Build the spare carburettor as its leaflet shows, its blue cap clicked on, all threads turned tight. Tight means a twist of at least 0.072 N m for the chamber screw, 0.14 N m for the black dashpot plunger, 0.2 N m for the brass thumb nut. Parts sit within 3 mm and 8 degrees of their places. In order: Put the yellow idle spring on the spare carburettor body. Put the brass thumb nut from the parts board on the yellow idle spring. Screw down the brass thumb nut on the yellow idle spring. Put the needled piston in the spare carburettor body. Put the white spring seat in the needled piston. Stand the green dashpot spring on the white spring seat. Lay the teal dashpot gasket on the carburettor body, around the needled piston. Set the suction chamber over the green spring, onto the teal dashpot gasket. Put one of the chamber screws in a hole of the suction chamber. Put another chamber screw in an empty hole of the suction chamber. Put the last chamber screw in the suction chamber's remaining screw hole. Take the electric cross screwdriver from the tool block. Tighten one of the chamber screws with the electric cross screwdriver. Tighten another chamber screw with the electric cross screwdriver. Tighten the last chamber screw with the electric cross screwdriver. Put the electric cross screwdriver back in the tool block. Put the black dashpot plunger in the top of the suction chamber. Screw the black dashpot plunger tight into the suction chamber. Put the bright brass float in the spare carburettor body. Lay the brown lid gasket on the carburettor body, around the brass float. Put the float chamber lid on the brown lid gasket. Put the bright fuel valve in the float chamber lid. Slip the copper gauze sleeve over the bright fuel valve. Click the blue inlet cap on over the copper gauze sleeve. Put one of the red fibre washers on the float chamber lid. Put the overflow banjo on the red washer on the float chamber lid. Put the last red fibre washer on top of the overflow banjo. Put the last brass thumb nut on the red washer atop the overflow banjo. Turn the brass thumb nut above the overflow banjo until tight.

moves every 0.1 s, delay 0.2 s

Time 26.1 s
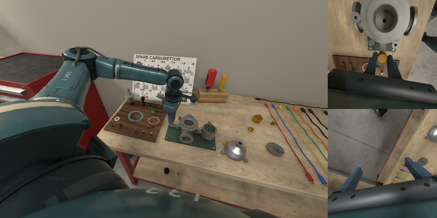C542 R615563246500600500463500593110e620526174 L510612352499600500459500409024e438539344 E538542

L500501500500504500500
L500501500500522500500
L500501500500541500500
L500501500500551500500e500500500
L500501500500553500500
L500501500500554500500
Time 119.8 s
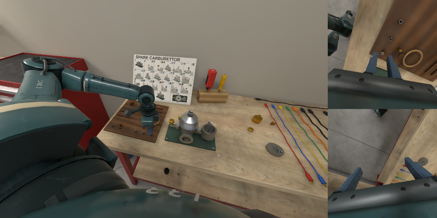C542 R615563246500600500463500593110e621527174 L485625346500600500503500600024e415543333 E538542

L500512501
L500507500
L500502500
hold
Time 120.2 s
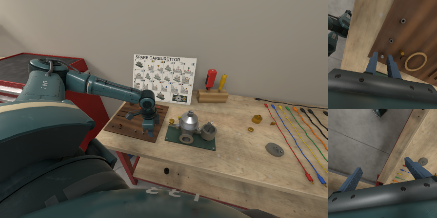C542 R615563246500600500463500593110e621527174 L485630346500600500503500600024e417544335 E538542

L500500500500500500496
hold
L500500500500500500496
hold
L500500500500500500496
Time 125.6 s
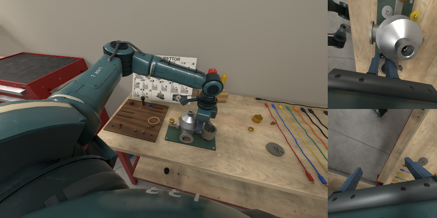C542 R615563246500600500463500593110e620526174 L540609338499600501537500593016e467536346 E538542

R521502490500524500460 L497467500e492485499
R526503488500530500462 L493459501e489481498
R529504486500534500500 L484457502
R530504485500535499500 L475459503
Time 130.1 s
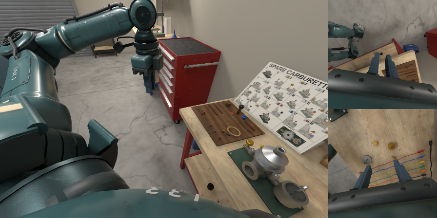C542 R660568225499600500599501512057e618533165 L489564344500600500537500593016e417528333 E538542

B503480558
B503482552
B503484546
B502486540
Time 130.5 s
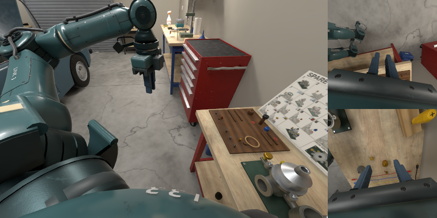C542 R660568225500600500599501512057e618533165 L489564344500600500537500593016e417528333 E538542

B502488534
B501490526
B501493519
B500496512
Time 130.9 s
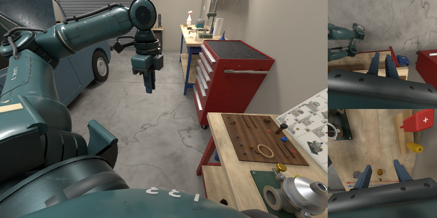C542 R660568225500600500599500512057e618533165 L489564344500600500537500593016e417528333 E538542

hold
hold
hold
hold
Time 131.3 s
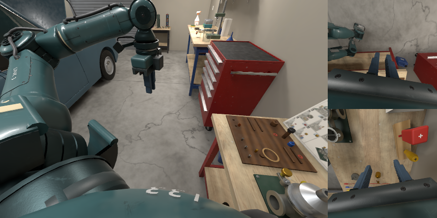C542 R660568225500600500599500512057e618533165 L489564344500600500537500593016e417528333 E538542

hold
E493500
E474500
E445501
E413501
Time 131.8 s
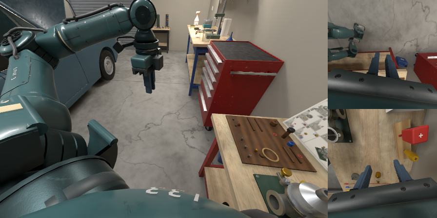C542 R660568225500600500599500512057e619533166 L489564344500600500537500593016e416528333 E538542

E384501
E362501
E349502
E345502
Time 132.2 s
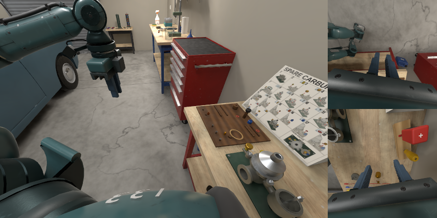C542 R653568275500600500591500542057e633533206 L453563335500600500506500600016e388528301 E519542

E352502
E368501
E394501
E426501
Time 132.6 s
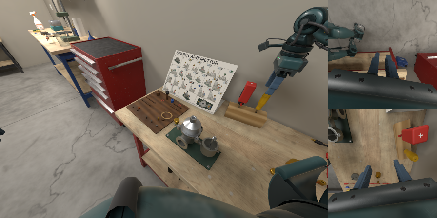C542 R593568359500600500546500589057e619533292 L399563284500600500443500582016e368527218 E482542

hold
hold
hold
hold
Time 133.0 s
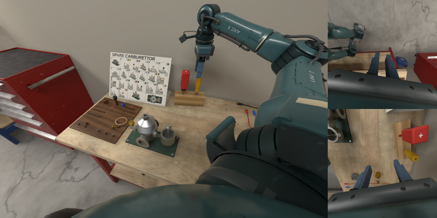C543 R538568385500600500509500600057e588533332 L386563242500600500417500555016e382527169 E460542

hold
hold
hold
R497500510
R493500522500499500500
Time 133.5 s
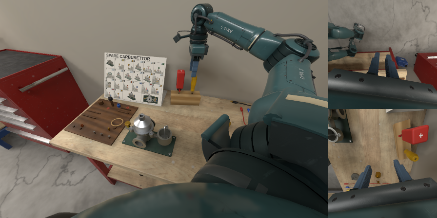C543 R535568386500600500507500600057e585533334 L386563240500600500416500554016e383527167 E458542

R488501535
R485501544500498500500
R484501546501498500500
R486501544501498500500
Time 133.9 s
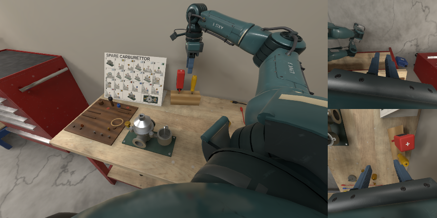C543 R531568397500600499506501600057e578530338 L386563240500600500416500554016e383527167 E458542

R490506533
R494514518
R498513508
hold
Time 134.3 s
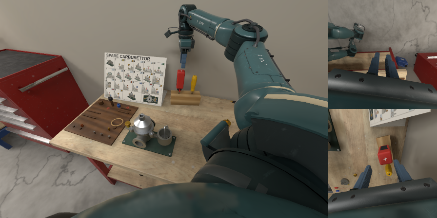C543 R526570413500600499503501600057e558527345 L386563240500600500416500554016e384527167 E458542

hold
R499500500
hold
hold
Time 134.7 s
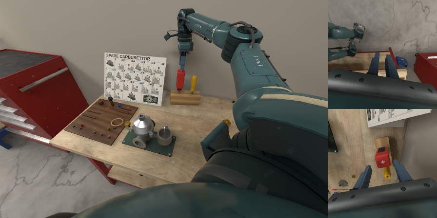C543 R526573414500600500503500600057e556528346 L386563240500600500416500554016e383527167 E458542

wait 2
R500508501
R500516501500501500500
R500520501500502500500
R500519501
R501519500
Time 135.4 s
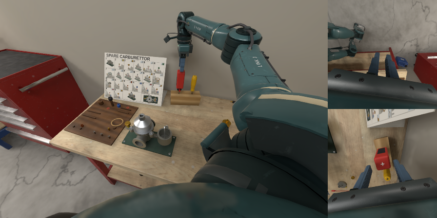C543 R525576414500600500504500600057e556529346 L386563240500600500416500554016e383527167 E458542

R501518500
R500518499
R500518500
R500518500
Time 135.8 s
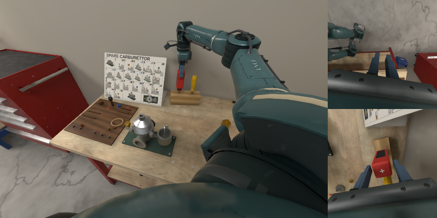C543 R526584414500600500505500600057e558533347 L386563240500600500416500554016e383527167 E458542

R500517500
R500517500
R500515500
R500509500
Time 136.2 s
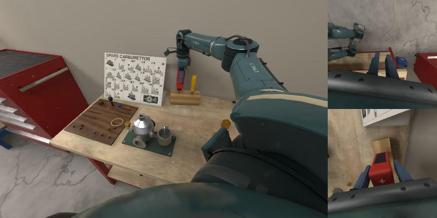C543 R526592414500600500505500600057e558536347 L386563240500600500416500554016e383527167 E458542

hold
hold
R500500500500500500460
R500500500500500500460
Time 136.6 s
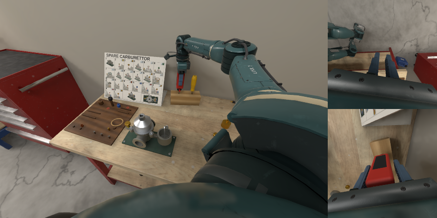C543 R526596414500600500505500600057e558537347 L386563240500600500416500554016e383527167 E458542

R500500500500500500460
R500500500500500500460
R500500499500500500490
R500500499500500500490
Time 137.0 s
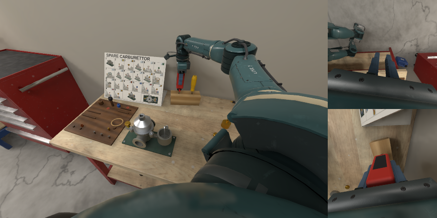C543 R525596415500600500505500600042e558537347 L386563240500600500416500554016e383527167 E458542

R500500499500500500490
hold
hold
hold
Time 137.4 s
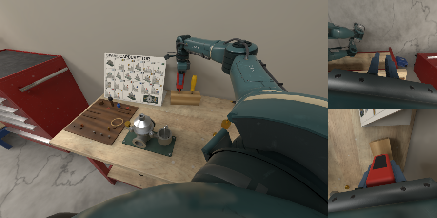C543 R525596414500600501505499600042e559537347 L386563240500600500416500554016e383527167 E458542

hold
R500490500e497493501
R500478500
R500465500
R500458500
R500455500
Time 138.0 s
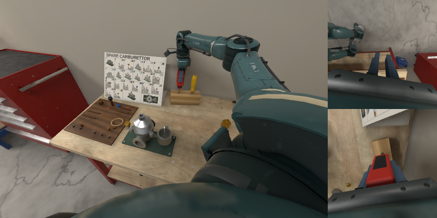C543 R526590414500600500505500600042e559535346 L386563240500600500416500554016e383527167 E458542

R498456498
R492461490
R485467481
R478476471
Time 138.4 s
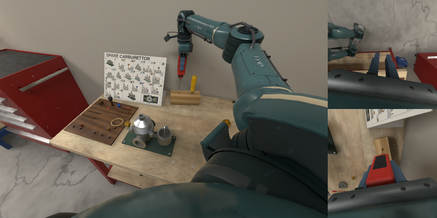C543 R525572414500600500505500600042e557528346 L386563240500600500416500554016e383527167 E458542

R472484464
R469488461499500499500
R469489460e504493497
R469489459e502492497
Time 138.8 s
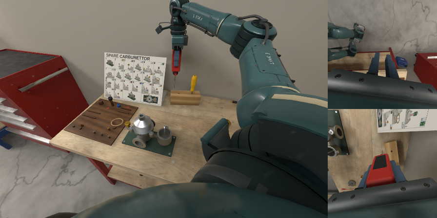C543 R515563400500600501505499600042e561525344 L386563240500600500416500554016e383527167 E458542

R469489460e499493498
R469488460e494493500
R468488460e491491500
R469489460
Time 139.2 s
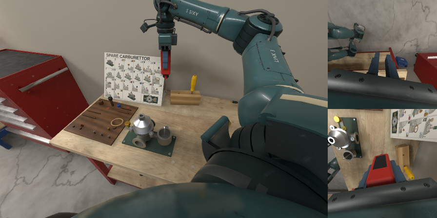C543 R501558383501600501505499600042e562522343 L386563240500600500416500554016e383527167 E458542

R469488460
R469488461
R469489461
R470491460e479487499
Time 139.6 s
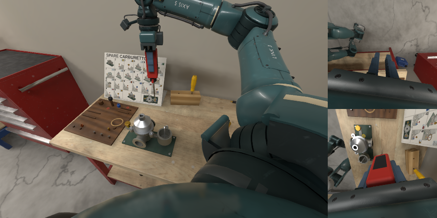C543 R488553366501600500505500600042e557518343 L386563240500600500416500554016e383527167 E458542

R470495460e477487498
R471506462500500500500e477492499
R473517465e477497500
R476527470
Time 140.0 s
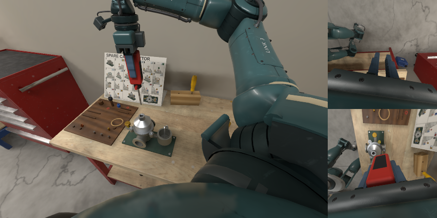C543 R474551348501600500505500600042e548513343 L386563240500600500416500554016e383527167 E458542

R481532475
R489529485
R497522495
R500512500
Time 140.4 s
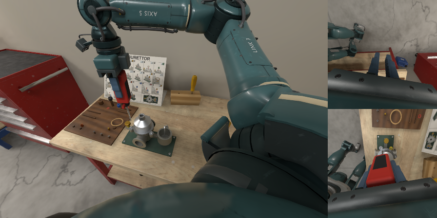C543 R465563336501600500505500600042e539513344 L386563240500600500416500554016e384527167 E458542

R501503501500500500500
hold
R500498500
hold
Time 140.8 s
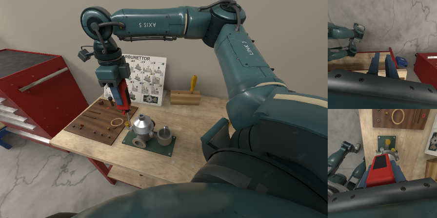C543 R464568336501600500505500600042e538516345 L386563240500600500416500554016e383527167 E458542

hold
hold
R501498500
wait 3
R499502499
R498505498
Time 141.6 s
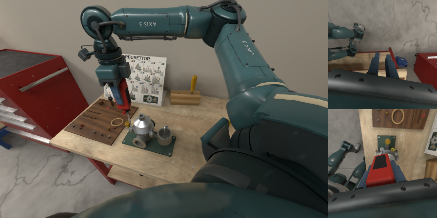C543 R464567336501600500505500600042e538516345 L386563240500600500416500554016e383527167 E458542

R499506498
R500505499
R500504500
R500506500
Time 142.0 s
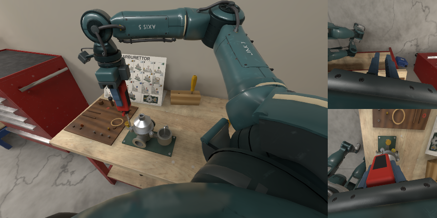C543 R464569335501600500505500600042e538516345 L386563240500600500416500554016e384527167 E458542

R500507500
R500508500
hold
R500509500
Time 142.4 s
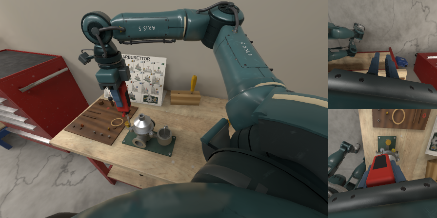C543 R464570336501600501505499600042e538517345 L386563240500600500416500554016e383527167 E458542

hold
hold
hold
hold
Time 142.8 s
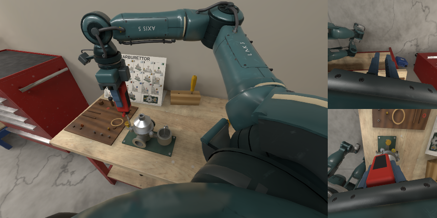C543 R464570336501600501505499600042e537517345 L386563240500600500416500554016e383527167 E458542

hold
hold
hold
hold
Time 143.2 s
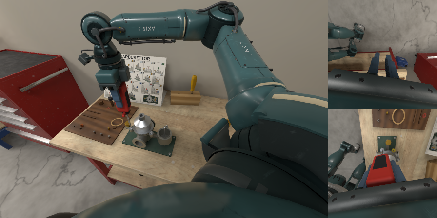C543 R464570336501600501505499600042e537517345 L386563240500600500416500554016e383527167 E458542

R500509500
hold
hold
hold
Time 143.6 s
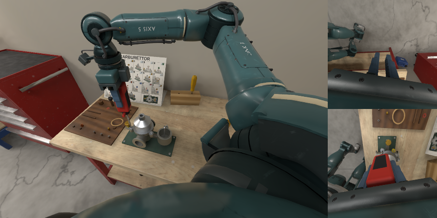C543 R464570336501600501505499600042e537517345 L386563240500600500416500554016e383527167 E458542

hold
hold
hold
hold
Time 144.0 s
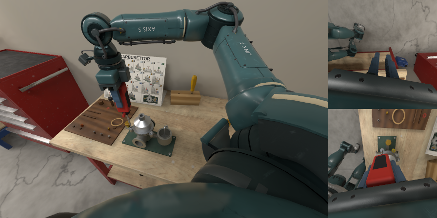C543 R464570335501600501505499600042e537517345 L386563240500600500416500554016e383527167 E458542

R500508500
hold
hold
hold
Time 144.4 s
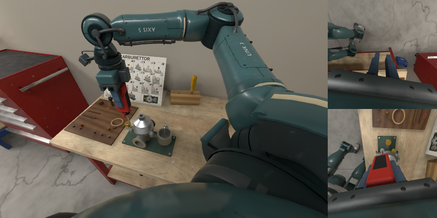C543 R464571335501600501505499600042e537517345 L386563240500600500416500554016e383527167 E458542

hold
hold
hold
hold
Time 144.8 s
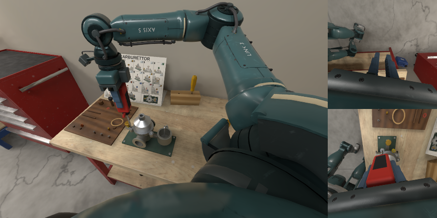C543 R464571335501600501505499600042e537517345 L386563240500600500416500554016e383527167 E458542

hold
hold
hold
hold
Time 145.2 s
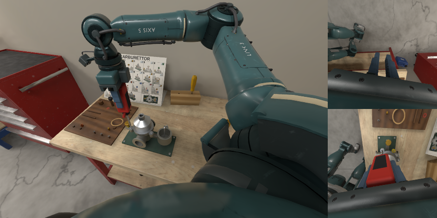C543 R464571335501600501504499600042e537517345 L386563240500600500416500554016e383527167 E458542

hold
hold
hold
hold
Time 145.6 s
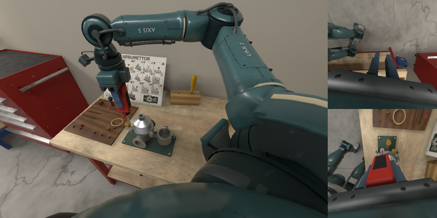C543 R464571336501600501503499600042e537517345 L386563240500600500416500554016e383527167 E458542

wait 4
R500504500
R500501500499501500500
R500499500499500500500
R500497500
R500490500
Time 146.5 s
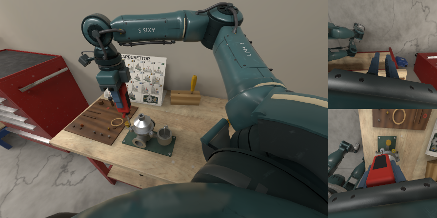C543 R464571335501600501504499600042e537517345 L386563240500600500416500554016e383527167 E458542

R501480500
R502466502500500500500e503485495
R505463505500499500500e505484494
R513465513
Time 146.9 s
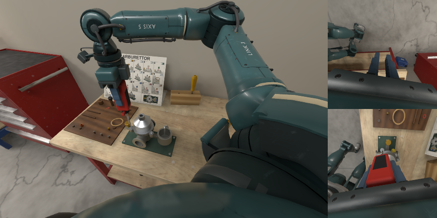C543 R464567335501600500504500600042e538516344 L386563240500600500416500554016e384527167 E458542

R522471520
R527490525
R528510526
R525525523
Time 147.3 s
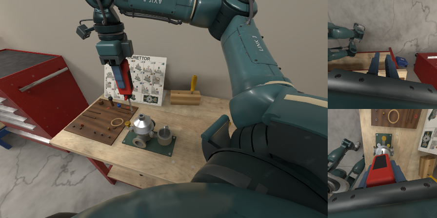C543 R470552341501600500503500600042e543511343 L386563240500600500416500554016e384527167 E458542

R519530518
R510527510
R503520502
R500510499
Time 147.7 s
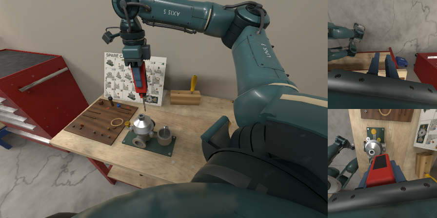C543 R480561351501600500503500600042e553518344 L386563240500600500416500554016e383527167 E458542

hold
R500499500
hold
hold
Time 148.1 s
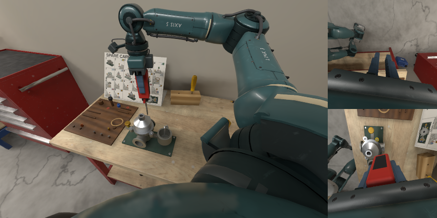C543 R481567351501600500503500600042e555521345 L386563240500600500416500554016e383527167 E458542

R500502501
R500505502e501499500
R500505501e502500500
R500504500e501500500
R500504500
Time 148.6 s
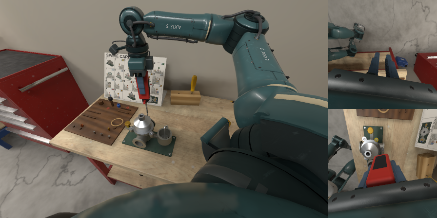C543 R481569352501600500503500600042e555521345 L386563240500600500416500554016e383527167 E458542

R500504500
R500505500
R500506500
hold
